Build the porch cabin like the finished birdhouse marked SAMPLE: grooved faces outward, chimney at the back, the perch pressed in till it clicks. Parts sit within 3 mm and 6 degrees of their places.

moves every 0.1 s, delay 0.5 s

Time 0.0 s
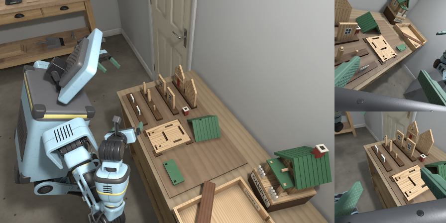C546 R457687413510548587597476502110e442730332 L423688517572541443455464418110e357730582

hold
R500497500 L500496500e496494502
R499489499e504492504 L499488500e490483504
R499480499500500499500e505485506 L499480499501500499500e487472504
R499475500e504479505 L499475499e487467503
R499474500e502476503 L499474500e487467502
R500477500e501479503 L500478500e487470500
R501484500e499486505 L501485501e485477499
R502495501500500501500e499495505 L502496501499500501500e488487499
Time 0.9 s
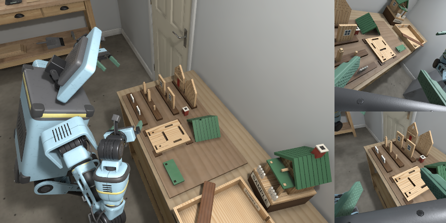C546 R456683413510548587597475502110e443726333 L423683517572540443455465418110e354723583

hold
hold
hold
hold
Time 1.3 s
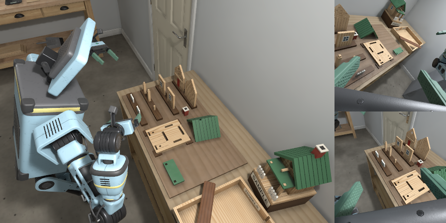C546 R456673413510548587597475502110e444717335 L423673517572540443455465418110e349710584

hold
L500500501 B503498494
B509493481
B516486464
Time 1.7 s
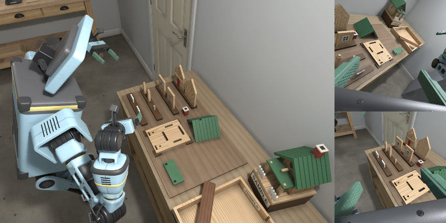C546 R457673413510548587597476502110e443717335 L423673517572540443455464418110e347709584

B522480450
B527476440
B530473433
B531472429
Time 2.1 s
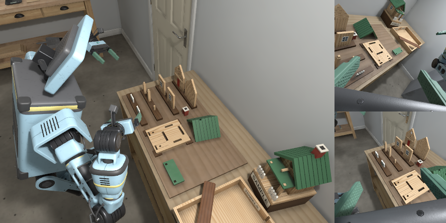C546 R457673411512548587597476500110e443717333 L426673516570540441453464419110e352709584

B531472430
B529474436
B524478445
B519483457
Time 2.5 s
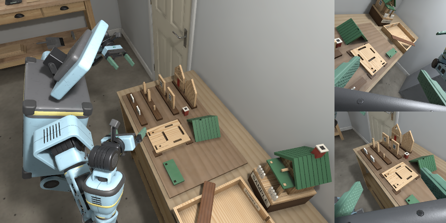C546 R465673389527548584596476483110e437717315 L452673498559540430440464428110e390710578

B512489471
B505495487
hold
hold
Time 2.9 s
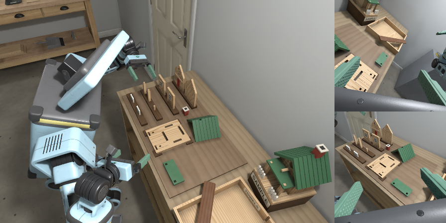C546 R469673364542548577591476465110e427717297 L478674473544541420428464441110e432709564

hold
L501500499
hold
hold
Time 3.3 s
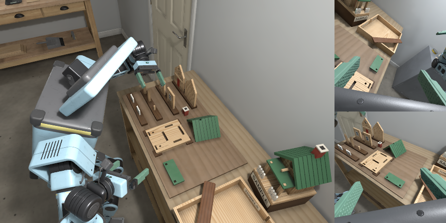C546 R468673357546548575589476460110e423717292 L483673465540541418425464445110e442709558

hold
hold
R501500500
R502500500501500501500
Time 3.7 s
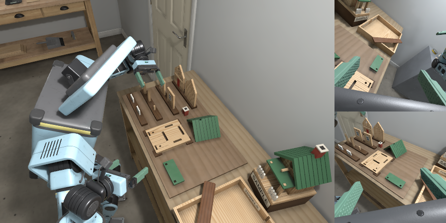C546 R468673357546548575589476461110e423717292 L483673466540540418425464445110e442709558

R504500501503501502500
R507501502504501504500e505505503
R509501503505501505500e508506505
R512501504507502506500e508507505
R515502505508503507500e508508506
R517502506509503508500e510509507
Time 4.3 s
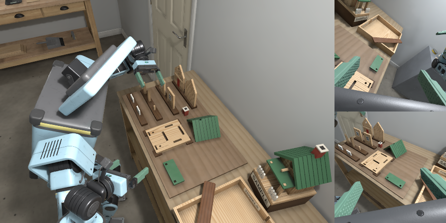C546 R469673357546547575589477460110e423717293 L483673466540540418425464445110e442709558

R519502507510502509500e511508509
R521504510511502511500e513510510
R523505512511503512500e515510512
R525506515511503513500e517510513
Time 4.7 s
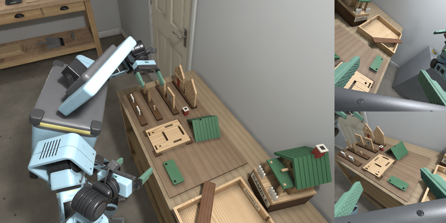C546 R473674359544544578589488456110e427720295 L483673466540540418425464445110e442710558

R527506519511502514500e518509514
R528509522511502516500e519509516
R528510526511502516500e520509518
R528511530510501517500e521508519
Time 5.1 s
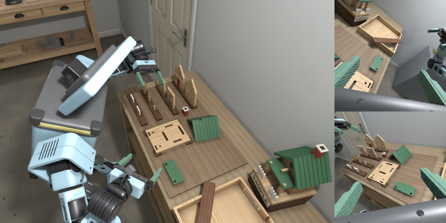C546 R481675362541538583588508453110e432724299 L483673466540540418425464445110e442709558

R527511535509501517500e523506520
R526512539508501517500e523505522
R524515544506501518500e523504523
R522515548505500518500e524502524
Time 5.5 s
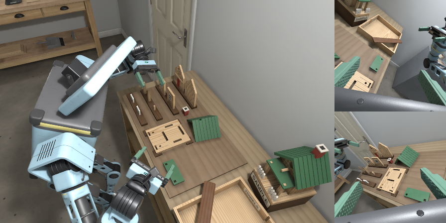C546 R493678371536532588581535454110e441728305 L483673466540540418425464445110e442709558

R519516551504500518500e524500525
R516517554502500517500e523499526
R512519557500500516500e523496526
R508520558499500515500e522495527
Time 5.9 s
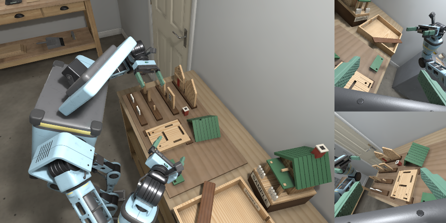C546 R505684386529528591569560460110e451730315 L483673466540540418425464445110e442709558

R504521558498501514500e521494527
R501522558496501513500e520492527
R497523557495501512500e519490527
R494524555494501510500e518488527
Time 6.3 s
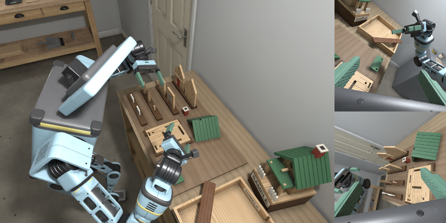C546 R513691409521530593550578463110e462729326 L483673466540540418425464445110e442709558

R492526551493501508500e516488525
R491526547493501507500e515488525
R490526543493501506500e513488524
R489526539493502504500e511487522
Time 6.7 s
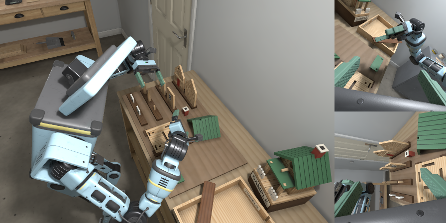C546 R515700434514538592533585460110e471726337 L483673466540540418425464445110e442709558

R489525535493502503500e510486521
R489525530493502502500e509487520
R490524526493502501500e508488519
R491523522493502500500e506488517
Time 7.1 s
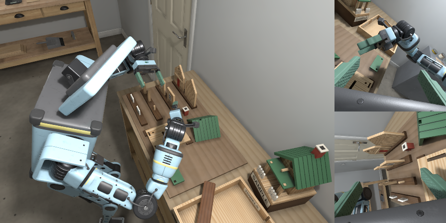C546 R512711456509548587522585451110e478721348 L483673466540540418425464445110e442709558

R493521518494501500500e505489515
R494519515495501499500e504490513
R495517512495502499500e504492511
R496513510496501499500e503493510
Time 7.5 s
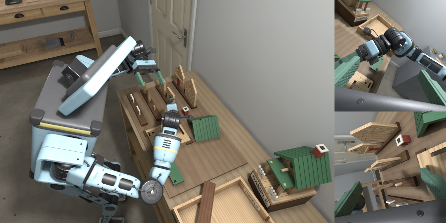C546 R507722471509557581517580442110e482715357 L483673466540540418425464445110e442709558

R497512507497501499500e502494508
R498509505498501499500e502495506
R499507504498501499500e501496504
R499504502
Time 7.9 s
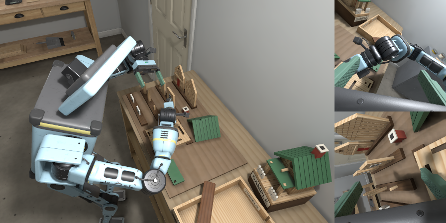C546 R504731478511564576516574435110e484711363 L483673466540540418425464445110e442709558

hold
hold
hold
R507501496500500500482
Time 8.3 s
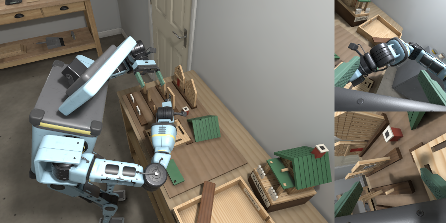C546 R503736481513567573516571432110e484709366 L483673466540540418425464445110e442709558

R514503492500500500464
R523505486
R530507482500499500466
R537508478
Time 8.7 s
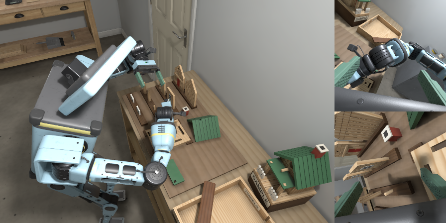C546 R503736482514568572516571431110e484709366 L483673466540540418425464445110e442709558

R541509476500500500476
R538510480
R532512486
R521513497
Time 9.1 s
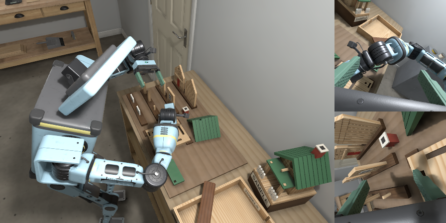C546 R510738477513568572516571431069e484709362 L483673466540540418425464445110e442709558

R510512506
R503507507500500500500
hold
hold
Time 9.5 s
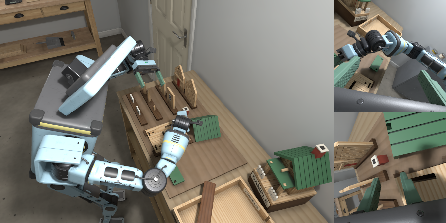C546 R526742468513568572516571431037e484710360 L483673466540540418425464445110e442709558

hold
R500504506
R499508513500500500497
R499512519500499500500
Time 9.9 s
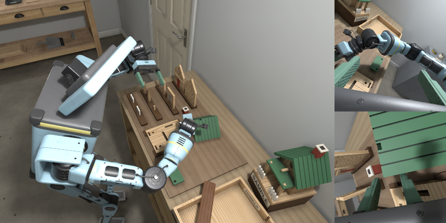C546 R530747469513568572516571431037e483711363 L483673466540540418425464445110e442709558

R501514521500499500497
R501513518
R502510513
R502505506
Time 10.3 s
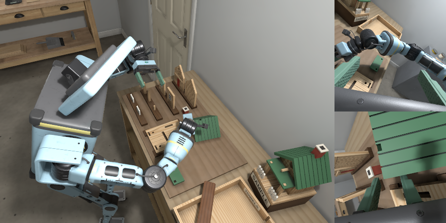C546 R530748472513568572516571431035e483712366 L483673466540540418425464445110e442709558

hold
hold
R500500500500500500468
R500500500
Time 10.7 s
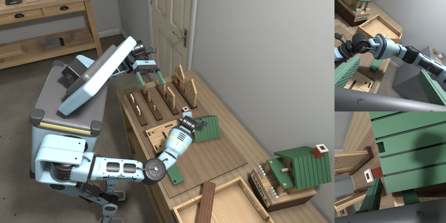C546 R531753479512568573517571431032e482714374 L483673466540540418425464445110e442709558

hold
hold
hold
hold
hold
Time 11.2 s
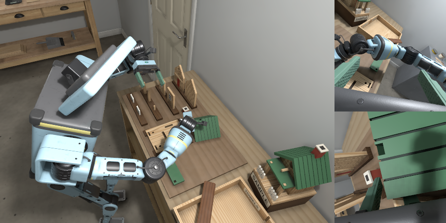C546 R531754480512568573517571431020e482714375 L483673466540540418425464445110e442709558

R501492497 L506506504503501501489
R501484492 L513514510506503501479
R502481478501498499500 L522523516510505502500
R502483464500496500500 L529530522514506503489
R504485452500495500500 L532535527517507503500
R504487446500495500500 L531539533518508503490
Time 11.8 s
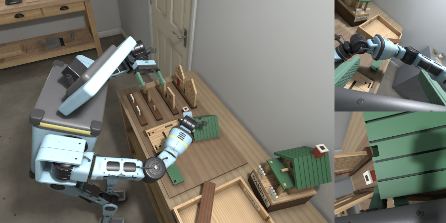C546 R531754480512568573517571431012e482714375 L483673466540541418425464445109e442709558

R504493443500495500500 L525541538518508502500
R504498442500495500500 L519541543519508502489
R504504442500494500500 L515541546519507502500
R504507443500494499500 L512541547519507501490
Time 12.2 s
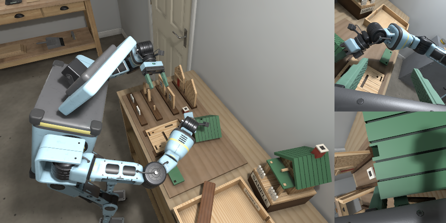C546 R531746468509568573519571432012e483711362 L493684474533555423421471445078e443709557

R504511449500495499500 L504540549519508501500
R503513458500497500500 L496537551519508501496
R502514473500498500500 L493535548517507501500
R501514487 L493533540514506500500
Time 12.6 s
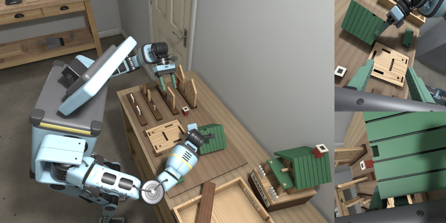C546 R533744444504568574523571434012e480712344 L504701491522575438416483449057e442708559

R501509496 L497529523510504500500
R501504498 L500523507505502500500
L501513500
L500504499
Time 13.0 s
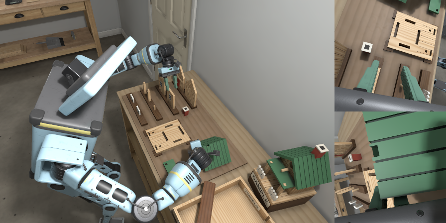C546 R534749424499567574527571435012e475715334 L506718512516590458411495456043e436707563

hold
hold
L500500500
R500499501500500499500
